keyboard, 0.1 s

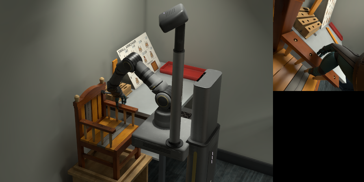R -100 1412 2435, 0 100 0, 49 0 87, 54, tips 13 6 104, 18 73 105, 3 73 105. Base. Camera 1782, 0 47 88, 100 0 0

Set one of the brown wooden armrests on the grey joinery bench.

> x1 thumb 0 2 0 middle 0 -1 0
